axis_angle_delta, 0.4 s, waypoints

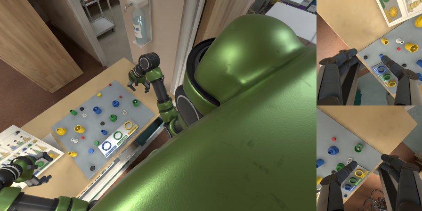R 448 -288 1031, 0 0 -100, -76 -65 0, 55, tips 0 -37 146, 12 35 147, -12 35 147. L 445 293 1031, 0 0 -100, 77 -64 0, 56, tips 0 37 145, 12 -36 147, -12 -36 147. Base. Head -47 63. Camera 76 -46 1668, 31 -33 -89, -73 -68 0

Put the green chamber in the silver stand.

right position: 0.0 0.0 -3.3; gripper: 5.6; thumb: 0.0 0.0 -0.1; index: 0.0 0.0 0.0; middle: 0.0 0.0 0.0
left position: 0.0 0.0 -3.3; gripper: 5.6; thumb: 0.0 0.0 0.0; index: 0.0 0.0 0.0; middle: 0.0 0.0 0.0
base: 0.0 0.0 0.0
